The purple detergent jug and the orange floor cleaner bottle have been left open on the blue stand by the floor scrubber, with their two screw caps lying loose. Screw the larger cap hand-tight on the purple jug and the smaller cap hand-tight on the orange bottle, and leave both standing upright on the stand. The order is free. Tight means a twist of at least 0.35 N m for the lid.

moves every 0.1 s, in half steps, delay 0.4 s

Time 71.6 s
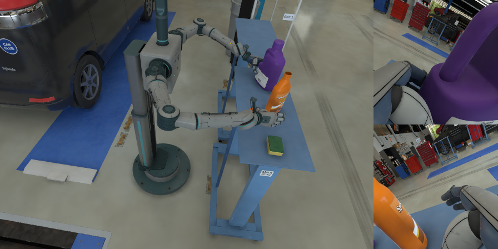C547 R613690454531541586594501466093t515475614i521616611m504618615r488618612l471609593e489666412 L631698555525541412404500472085t515501623i521400620m504403624r487404620l472396597e529669644

Rt500508502i500497501m500495500 Ll501505505
Rt500509502i500498501m500498500 Lt500498501l501507506
Rt500510502i500494502m500496501 Ll500506505
Rt500502500i500498500m500499500 Lt501499500
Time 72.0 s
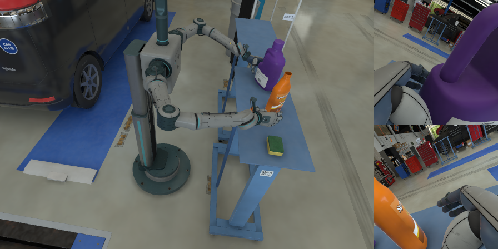C547 R613690454531541586594501466093t515485620i521603619m504604622r488602619l471599600e489666412 L631698555526541412404501472093t516519618i521387614m504387618r487389616l470383586e529669644

Rt500510501i500496501m500497500 Lt500499500
Rt500500499i500502499m500501499 L499498504
Rm500501500 L492490524
L485478545
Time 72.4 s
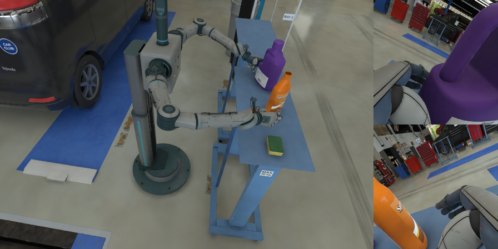C547 R613690454531541586594501466089t515495622i521598621m504599623r488599620l472598600e489666412 L631698555526541412404501472093t515517619i521390615m504389620r487389616l472391593e529669644

Ri500501500 L474466561500502500500
Rt500499500 L465458567502506500500
L449450555508512501500
L433444536512520500500
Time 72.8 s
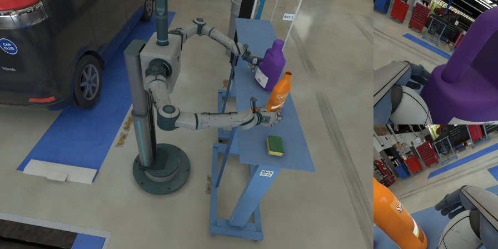C547 R613690454531540586594501466084t515499622i521597621m504598623r488599620l472598600e489666412 L630698557526541412404501472093t515516619i521390615m504389620r487389616l471393594e527668645

L421438513514526500500
L414438496518530499500
L414440484520532499500
L417442480520532501500
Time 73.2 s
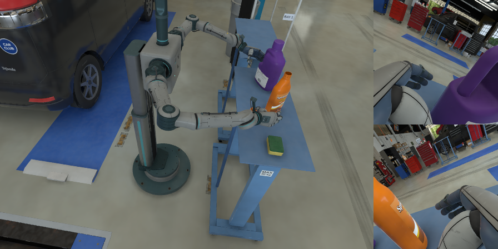C547 R613690454531541586594501466087t515497622i521598621m504599623r488599620l472598600e489666412 L623689571523543413403501476093t515516619i521390615m504389620r487389616l471393594e514666652

L427452466524528500500
L438462448530526499500
L463480425532518499500
L486496407534512496500
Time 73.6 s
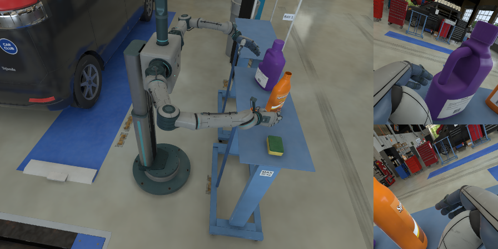C547 R613690454531540586594501466087t515496622i521598621m504599623r488599620l472598600e489666412 L605676571506553416400504495093t515516619i521390615m504389620r487389616l471393594e504667655

L502508394535508494500
L510514391534504494500
L512518392534502494500
R500500500 L513518394533502492500
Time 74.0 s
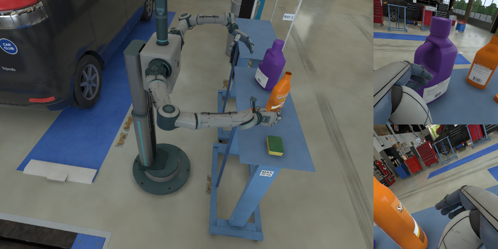C547 R613689455531541586594501466087t515496622i521598621m504599623r488599620l472598600e489666412 L591668561493569428401504514093t515516619i521390615m504389620r487389616l471393594e508664654

L512516392533502492500
L512518390533500492500
L512520392531498493500
L512522392530498495500e555452371
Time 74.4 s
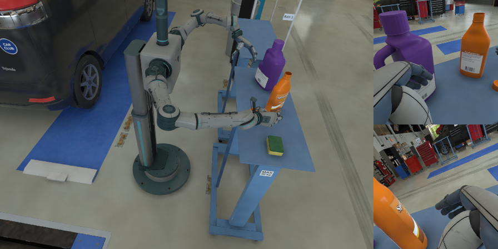C547 R613690454531541586594501466087t515496622i521598621m504599623r488599620l472598600e489666412 L592671542492584446402503519093t515516619i521390615m504389620r487389616l471393594e529653642

L515526396526494496500e542464365
L515532396524488496500e529472359
L515534400520482499500e518482357
L516538402516480499500e508496357
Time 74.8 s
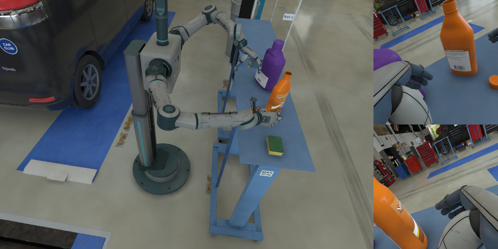C547 R613690454531541586594501466087t515496622i521598621m504599623r488599620l472598600e489666412 L595676516496596471402502520093t515516619i521390615m504389620r487389616l471393594e546638619

L515536410514480498500e498508367
L516532424512482498500e490518384
L512524441508486499500
L507518458504488499500
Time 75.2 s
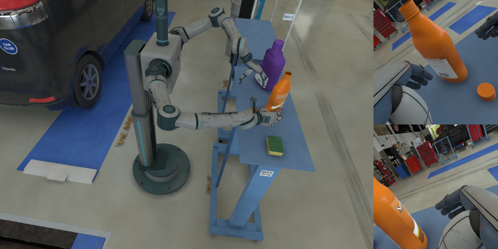C547 R613690454530541586594501466087t515496622i521598621m504599623r488599620l472598600e489666412 L598683495499599489401501513093t515516619i521390615m504389620r487389616l471393594e553632589

L505510479
L503504493500498500500
hold
hold
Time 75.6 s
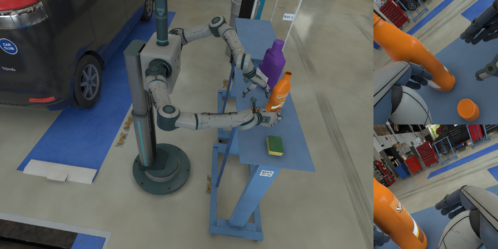C547 R613690454531540586594501466087t515496622i521598621m504599623r488599620l472598600e489666412 L601690478500600499400500500093t515516619i521390615m504389620r487389616l471393594e551635563

hold
Li500501501
Lt500498501i501502502m501501501r500510503l500504503
Lt500496502i502504503m502503502r500544501l502526510
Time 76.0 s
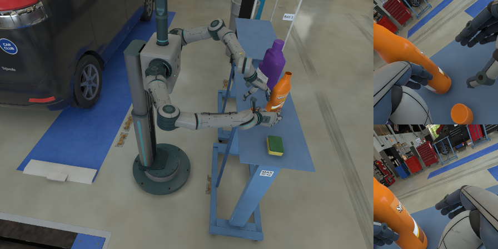C547 R613690454531541586594501466087t515496622i521598621m504599623r488599620l472598600e489666412 L602691475500600500400500497093t515516619i521390615m504389620r487389616l471393594e550636558

Lt500495503i503505503m502505503r502570480l506555503
Lm502505502r504564467l509566480
Lr503538466l508549471
Lr502513480l505523473
Ll503506486
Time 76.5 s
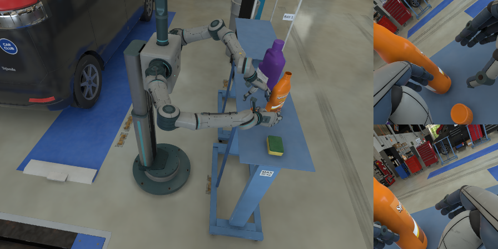C547 R613690454531541586594501466087t515496622i521598621m504599623r488599620l472598600e489666412 L602691475500600500400500497093t515515619i521391617m504390620r487394618l471395596e550636559

L500502500t500496500i500504501m500505500r501502492l502502493
L502514500t500488500i500511503m500513500
L502528498m500513501
L503544495t500489500m500513500
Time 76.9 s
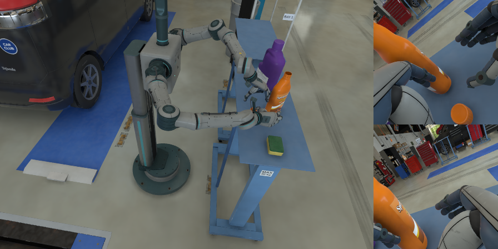C547 R613690454531541586594501466087t515496622i521598621m504599623r488599620l472598600e489666412 L602691475500600500400500497093t515510622i524396619m506395622r491466586l480465578e550636559

L503556495t500489500i500511502m500512500e510526496
L503558495t500489500i500512501m500511500e511530494
L502550498t500491500m500505500e507524495
L500538500t500494500m500503500
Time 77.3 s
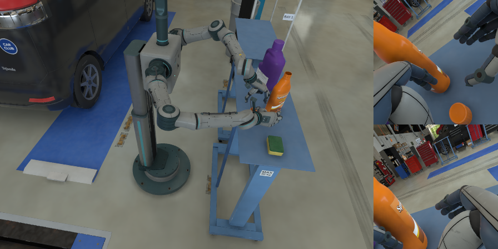C547 R613690454531541586594501466087t515496622i521598621m504599623r488599620l472598600e489666412 L602694475500600500400500497081t515501622i524404621m506405623r492468579l482468570e550637558

L500528500t500499499i499503500m500504499r500501498
L500516500t500504500i500501500m500501500r500500499
Lt499500500
Lt500494500i500504500m500503500r500500499
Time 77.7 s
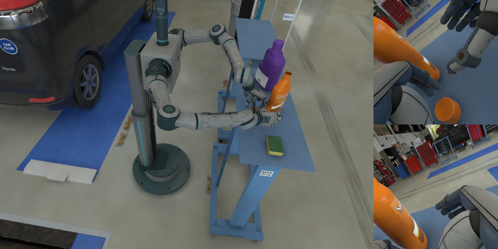C547 R613690454531541586594501466087t515496622i521598621m504599623r488599620l472598600e489666412 L603705474500600500400500497057t515489622i524417623m506418623r492468579l482468570e552643557

Lt501479496i499511499m500510498r500501496l501501497
Lt500497500i500504500m500503500r500501500l500500501
Lt499500500i500505500m500504500l500500501
Lt499510501i500498500m500502501
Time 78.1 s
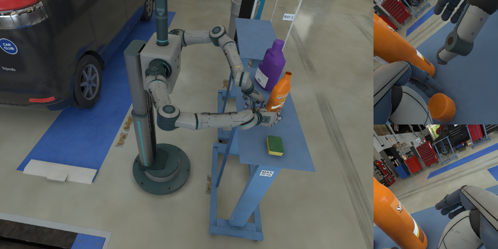C547 R613690454531541586594501466087t515496622i521598621m504599623r488599620l472598600e489666412 L603709474500600500400500497055t515489622i524419623m506419623r492468578l482468570e552644557

hold
Lm500504500
Lm500504500
Lt500502500m500504500
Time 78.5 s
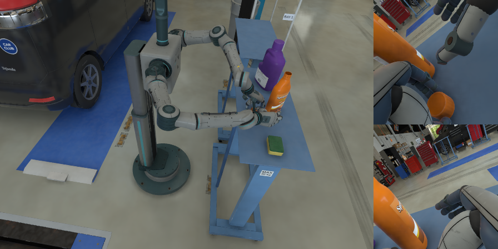C547 R613690454531541586594501466087t515496622i521598621m504599623r488599620l472598600e489666412 L603709474500600500400500497040t515480622i524425623m506425622r492469578l482468570e552644557

Lm500504500
Lm500504500
Lt500501500m500504500
Lm500504500
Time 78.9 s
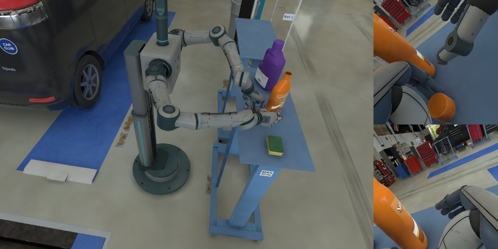C547 R613690454531541586594501466087t515496622i521598621m504599623r488599620l472598600e489666412 L603709474500600500400500497045t515486622i523424623m506430623r492469579l482468570e552644557

Lt500501500m500504500
Lm500504500
Lt500501500m500504500
Lm500504500
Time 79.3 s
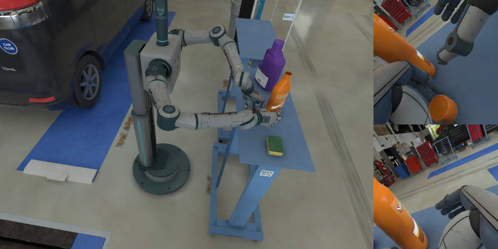C547 R613690454531541586594501466087t515496622i521598621m504599623r488599620l472598600e489666412 L603709474500600500400500497044t515488622i523424623m506434623r492469579l482468570e552644557

Lt500501500m500505500
Lt500499500m500501499
Lt501489499i500504500m500503498r500500497l501500499
Lt501481497i500508499m499506496r500501496l501501496
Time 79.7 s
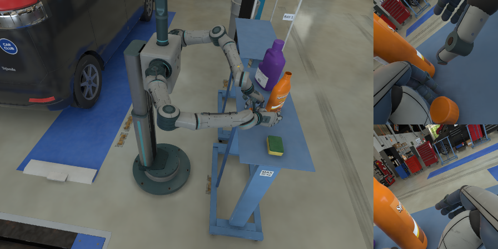C547 R613690454531541586594501466087t515496622i521598621m504599623r488599620l472598600e489666412 L603709474500600500400500497042t515488622i523424623m506439623r492469579l482468570e552644557

Lt501479496i499510499m499510495r500501496l502501496
Lt500483497m499512494r500501496l502501496
Lt500483496i499507499m499518493r500501496l502500496
Lt499482496i500507499m499520492r500501496l501501496
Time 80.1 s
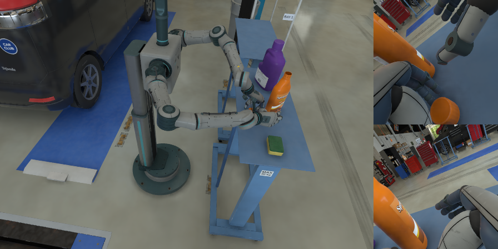C547 R613690454531541586594501466087t515496622i521598621m504599623r488599620l472598600e489666412 L603709474500600500400500497041t515488622i523424623m506441623r492469578l482468570e552644557

Lt499481496m499519493r500501496l501501496
Lr500501496l500501496
L500500500
L500480502t499479495r500501496
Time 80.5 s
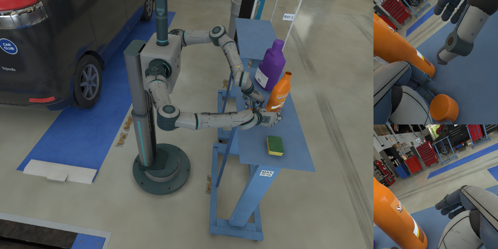C547 R613690454531541586594501466087t515496622i521598621m504599623r488599620l472598600e489666412 L603709474500600500400500497032t516483622i523433622m506439623r492470574l484469565e552644557

L498458502500498500500t498479495m503515493r500501496l500499499
L498462502
Re502488502 L498484502e498492500
R500500502e502480502 Li499503499r500500497l500499499e503502504
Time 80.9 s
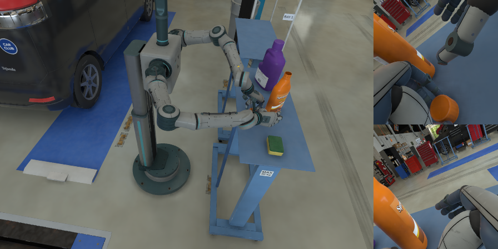C547 R613690454531541586594501466087t515496622i521598621m504599623r488599620l472598600e489666412 L603709474500600500400500497030t516484622i523434622m502442623r492471570l484470560e552644557

Re502480502 L502500500t499481496i499502500m498515493
Re507480503 Lt499486497i500499500m498514493
R500500502e505476503 L498490502500498500500r500499498
R501500506500508500500 L496452515500488500500t500486497
